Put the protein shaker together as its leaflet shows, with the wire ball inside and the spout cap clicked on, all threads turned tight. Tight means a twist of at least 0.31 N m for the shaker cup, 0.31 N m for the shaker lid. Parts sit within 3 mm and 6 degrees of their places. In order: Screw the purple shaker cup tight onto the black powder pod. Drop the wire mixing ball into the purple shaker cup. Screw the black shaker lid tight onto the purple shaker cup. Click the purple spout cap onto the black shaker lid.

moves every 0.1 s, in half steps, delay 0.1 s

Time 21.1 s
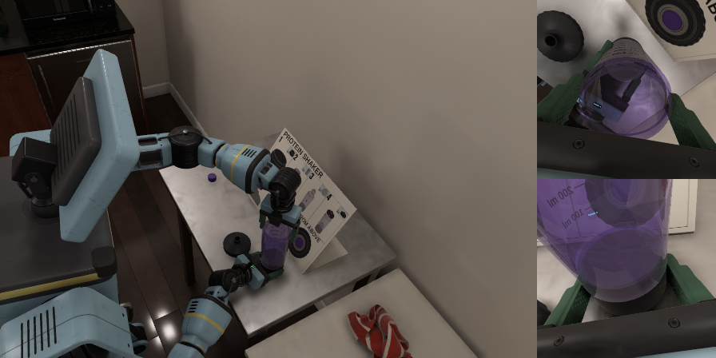C547 R532798436570538560565500424079e465778330 L532760435501600499585499447093e461706466

L500502500501612502500
R500500500499498498500 L500502500501600502500
L498502501502582503500
L498502501504556502500
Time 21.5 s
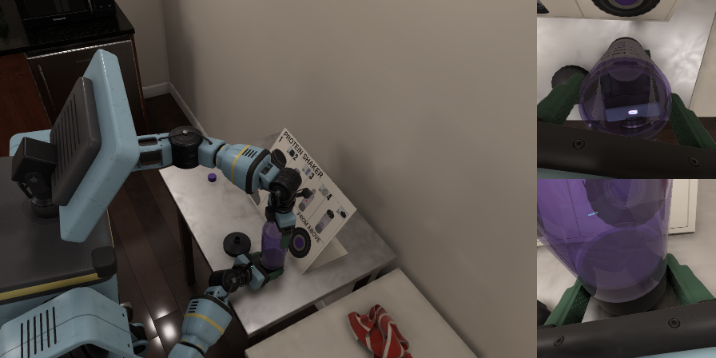C547 R532798436570538561566500424079e465778330 L533760435501600499525498403093e461706466

L498500501504526502500
hold
hold
L500500503503500500514
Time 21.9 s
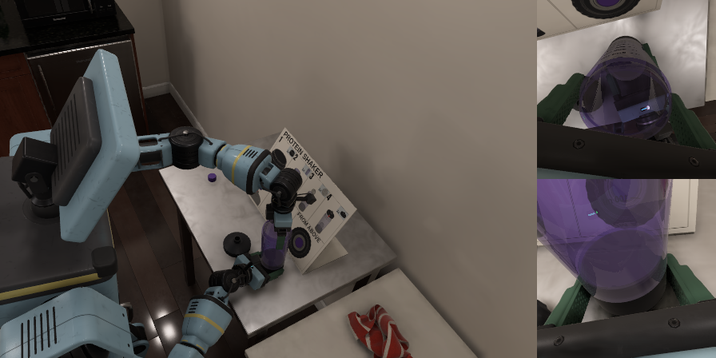C547 R532798436570538561566500425079e465778330 L533760434500600499507499400093e461706465

hold
hold
hold
L500500500501496502500
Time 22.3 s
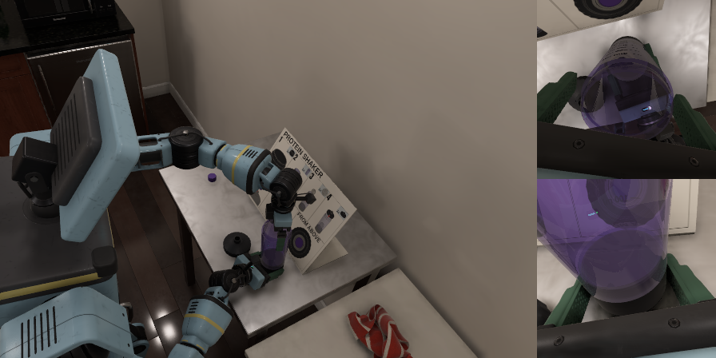C547 R532798436570538561566500425079e465778330 L532760435500600500507500400107e461706465

L499500498501474502500
L498502497500450500500
L499502498502438499500
L498500501500440500500
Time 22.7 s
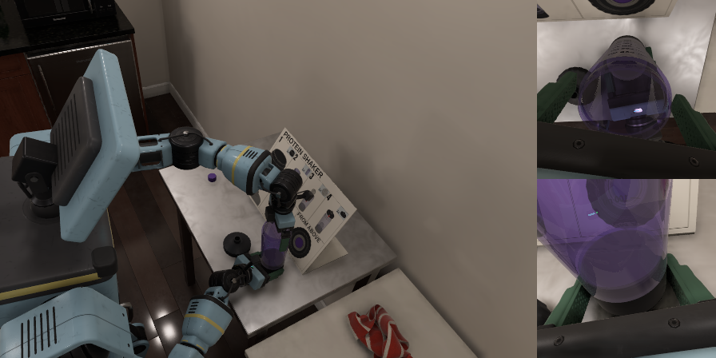C547 R532798436570538561566500425079e465778330 L532760435500600500525500403107e461706465

L500500500500462500500
hold
hold
hold
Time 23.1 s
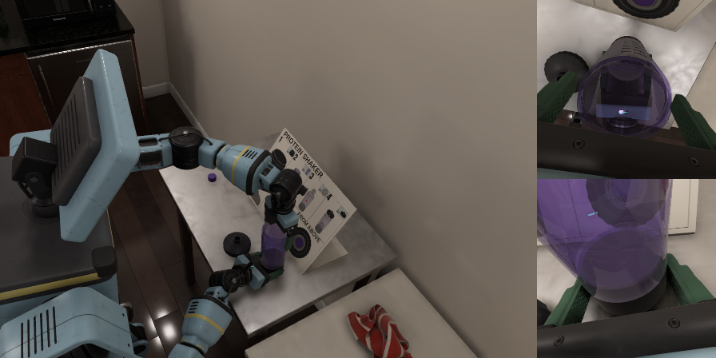C547 R532798436570538561566500425079e465778330 L532760435500600500552500415107e461706465

L500500500500500500460
L500500500500500500460
L500500500500500500460
L500500500500500500490
L500500500500504500490
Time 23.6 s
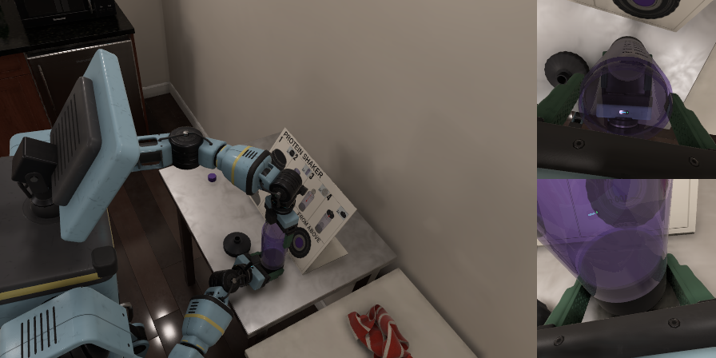C547 R532798436570538561566500425079e465778330 L532760435500600500552500415092e461706465

L500500500500526500490
L500500500500548500500
L500500500500560500500
L499500498500558500500
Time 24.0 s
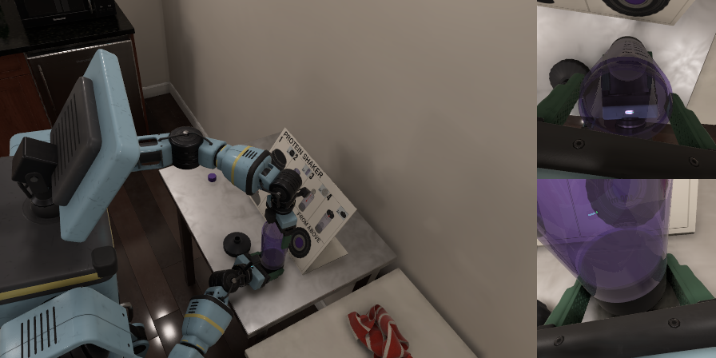C547 R532798436570538561566500425079e465778330 L532760435500600500536500407092e461706465

L499500498500536500500
hold
hold
L498500501500500503514
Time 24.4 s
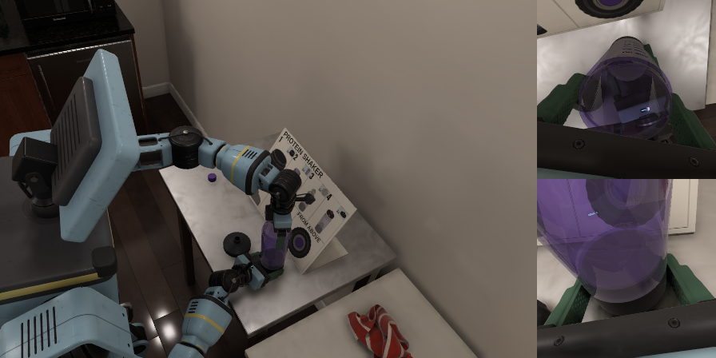C547 R532798436570538561566500425079e465778330 L532760435501600500509500400092e461706466

hold
hold
hold
L500500500500496500500
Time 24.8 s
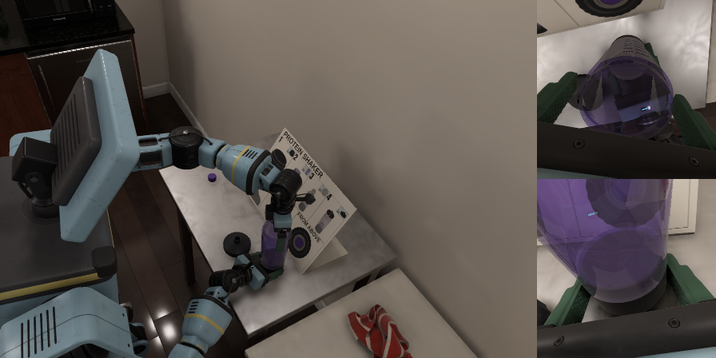C547 R532798436570538561566500425079e465778330 L532760435500600500509500400106e461706465

L499500498500476500500
L499500498500454500500
L500502500500442500500
L498502501500444500500
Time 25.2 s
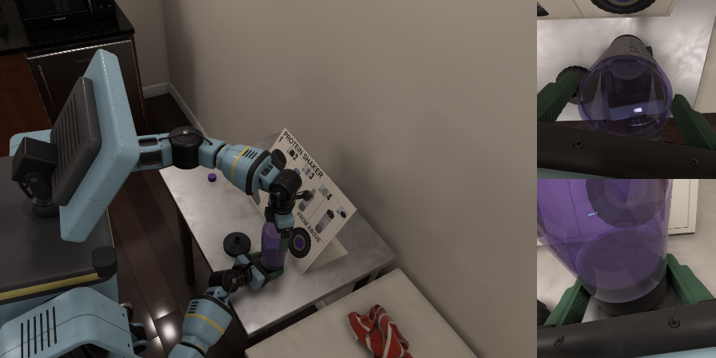C547 R532798436570538561566500425079e465778330 L532760434500600500532500405106e461706465

L498500501500466500500
L500498500500488500500
hold
hold
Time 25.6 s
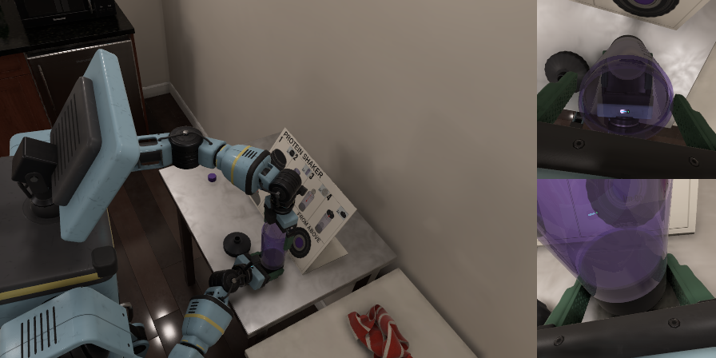C547 R532798436570538561566500425079e465778330 L532760435500600500551500414106e461706466

L500500500500500500460
L500502500500500500460
L500502500500500500460
L500502500500502500490
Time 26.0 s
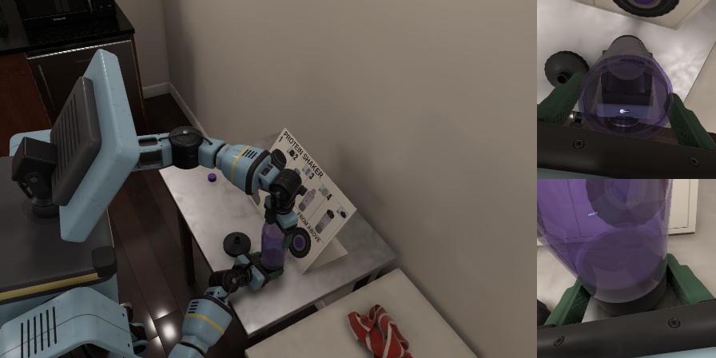C547 R532798436570538561566500425079e465778330 L532760435500600500551500414091e461706466

L500502500500506500490
L500502500500526500490
L500502500500548500500
L500502500500558500500
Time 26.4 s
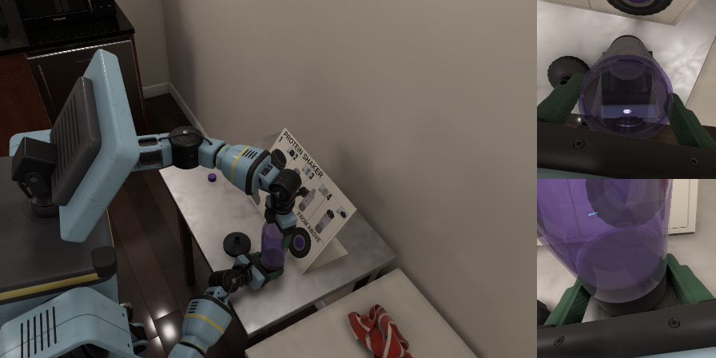C547 R532798436570538561566500425079e465778330 L532760435500600500540500408091e461706466

L500502500500558500500
L500502500500536500500
L500500500500514500500
hold
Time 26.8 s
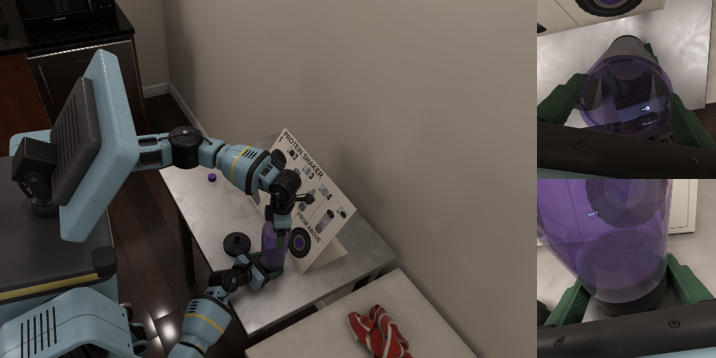C547 R532798435570538560565500424079e465778330 L532760434500600500509500400091e461705466

hold
L500500500500546500500
L500500500500582500500
L500500500500562500500
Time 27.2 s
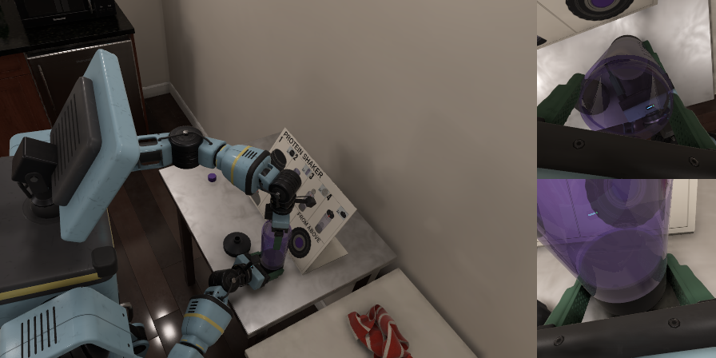C547 R532798435570538560565500424079e465778330 L532760434500600500488500401091e461705466

L500500500500526500500
hold
hold
L500502500501508502519
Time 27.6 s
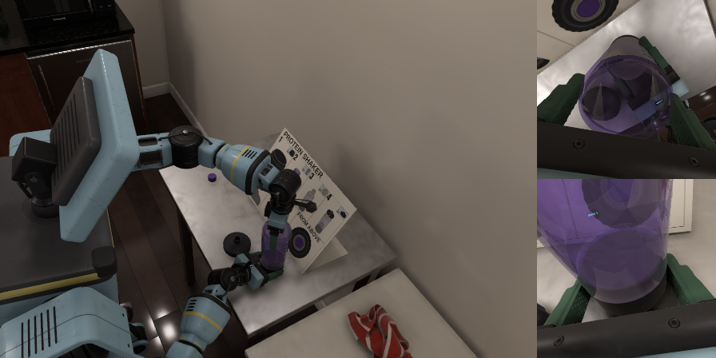C547 R533798435572538558563500422079e464778331 L532760434501600499473500404091e461705466

hold
hold
hold
L498494501
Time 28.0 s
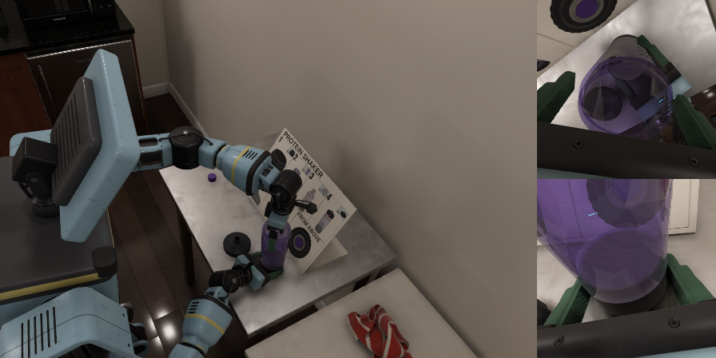C547 R532798436569538561566500425079e465777330 L532760434500600500470500404110e461705465

L498474501
L501450502500496500500
L497422507500478497500
L491408521502454496500
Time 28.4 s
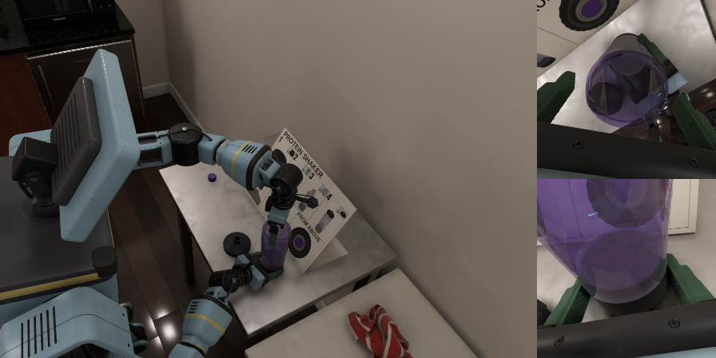C547 R532798436570538561566500425079e465778330 L532753435500600500473500404110e461703466

L476416556503428493500
L462440591501410492500
L452468612500402490500
L448490620499402488500
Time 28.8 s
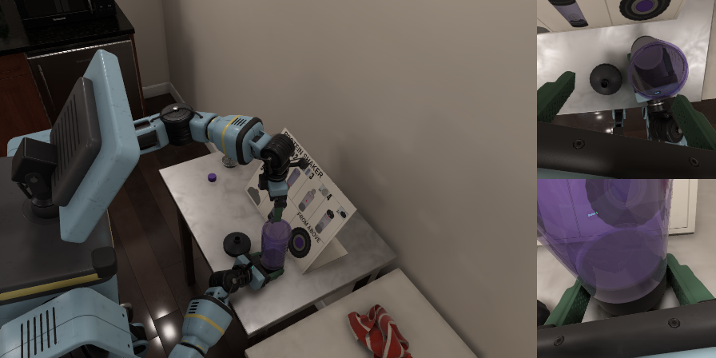C547 R532798435570538561566500425079e465777330 L526737449505600503528501404110e455694477

L448504620496402488500
L449514617495402486500
L449522617494402487500
L450526616492402486500
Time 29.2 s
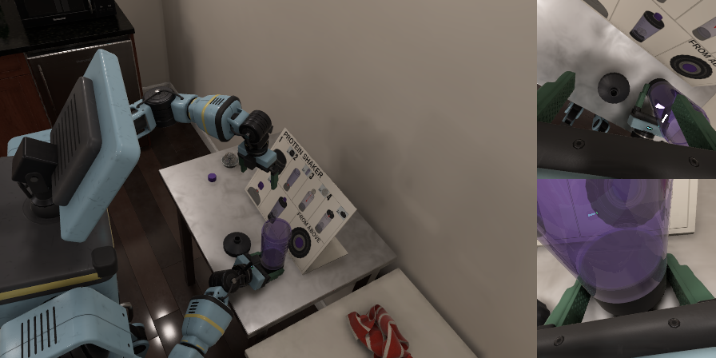C547 R532798435570538561566500425079e465778330 L514738474512599506585493447110e439695498

L450528616490402485500
L452532615488402484500
L453536614488404484500
L453540614487404482500
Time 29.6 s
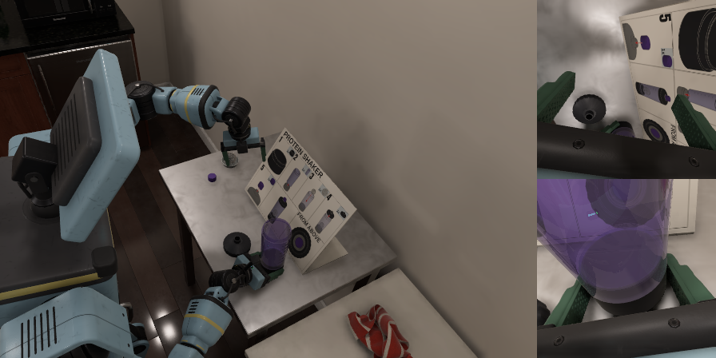C547 R532798435570538561566500425079e465778330 L503745499518598510597480517110e421700510

L453544614484404482500
L456548614483406480500
L458552611481406479500
L459558608481406479500
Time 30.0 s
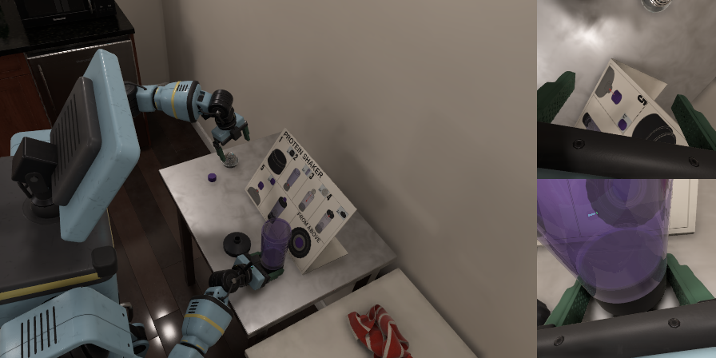C547 R532798435570538561566500425079e465778330 L494754524524596513558475577110e405706517

L463566603479406478500
L468574596478408476500
L475584582478414479500
L484586563479422481500
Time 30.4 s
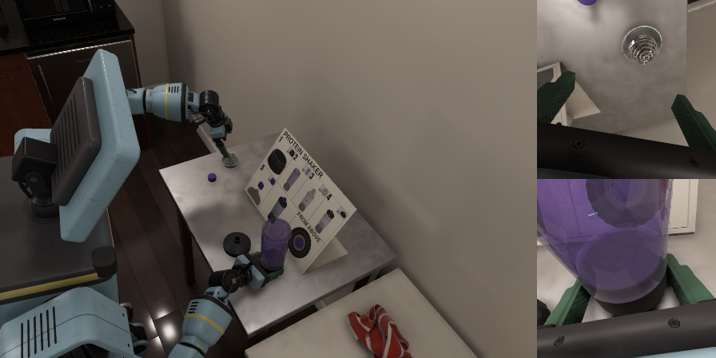C547 R532798435570538561566500425079e465778330 L485769545530594516491486599110e395711518

L496576540483440483500
L503560518489460488500
L503534505495480493500
L503512500499494498500
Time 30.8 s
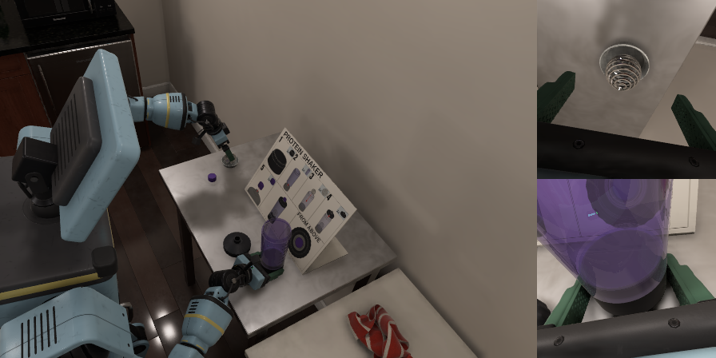C547 R532798435570538561566500425079e465778330 L484783553533593518454499589110e395718517

hold
L502498499500500500500
hold
L500500500
L500504500500500500465
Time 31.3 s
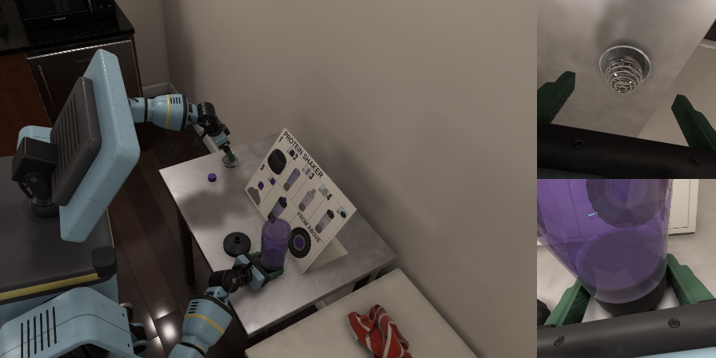C547 R532798435570538561566500425079e465777330 L485785553534592519452500588110e395718517

L504518499
L510534497
L512538499
L512534504
